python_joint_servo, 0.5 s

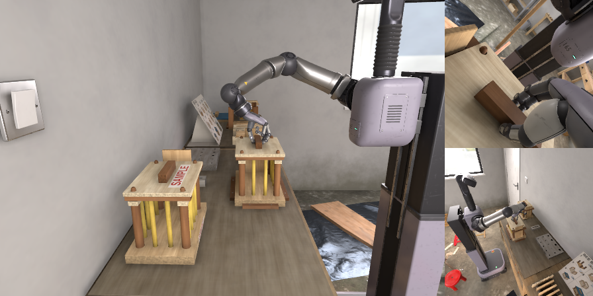R joints 119 17 48 78 152 97 41, 437 -64 210, -2 -2 -100, -100 3 2, 22, tips 12 21 104, 20 55 105, 5 55 105, -8 36 47. Torso joints 807. Base. Camera 517 960 483, 5 -96 -28, -100 -5 -2
arm.servo_j([2.084, 0.305, 0.836, 1.367, 2.647, 1.698, 0.722])
arm.gripper.move(0.022)
arm.move_thumb(0.012, 0.021, 0.104)
arm.move_index(0.020, 0.055, 0.105)
arm.move_middle(0.005, 0.055, 0.105)
arm.move_ring(-0.008, 0.036, 0.047)
torso.move(0.807)
base.move(0.000, 0.000, 0.000)

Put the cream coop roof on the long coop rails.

arm.servo_j([2.253, 0.396, 0.870, 1.518, 2.707, 1.761, 0.801])
arm.gripper.move(0.050)
arm.move_thumb(0.013, 0.007, 0.104)
arm.move_index(0.020, 0.070, 0.105)
arm.move_middle(0.005, 0.070, 0.105)
arm.move_ring(-0.008, 0.034, 0.054)
